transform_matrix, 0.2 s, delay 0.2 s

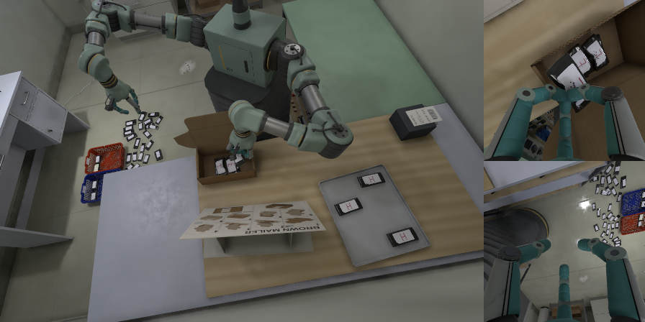R 465 -315 1059, 0 0 -100, -6 -100 0, 50, tips 0 -33 147, 28 16 147, -29 16 147. L 399 195 989, 8 -10 -99, 63 -77 13, 0, tips 0 12 132, 5 -1 133, -5 -2 133. Base. Camera 698 496 1785, -30 -32 -90, -52 84 -13
right matrix: 0.998 -0.059 0.001 0.465 -0.059 -0.998 0.002 -0.315 0.001 -0.002 -1.000 1.059; gripper: 0.050; thumb: 0.000 -0.033 0.147; index: 0.028 0.016 0.147; middle: -0.029 0.016 0.147
left matrix: 0.773 0.629 0.082 0.399 0.634 -0.766 -0.101 0.195 -0.001 0.130 -0.991 0.989; gripper: 0.000; thumb: 0.000 0.012 0.132; index: 0.005 -0.001 0.133; middle: -0.005 -0.002 0.133
base: 0.000 0.000 0.000

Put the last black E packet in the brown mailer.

right matrix: 0.998 -0.059 0.001 0.465 -0.059 -0.998 0.004 -0.316 0.001 -0.004 -1.000 1.058; thumb: 0.000 -0.034 0.147; index: 0.028 0.017 0.148
left matrix: 0.782 0.617 0.088 0.452 0.623 -0.774 -0.110 0.108 0.000 0.141 -0.990 0.935; thumb: 0.000 0.007 0.129; index: -0.005 0.002 0.126; middle: 0.004 0.002 0.126
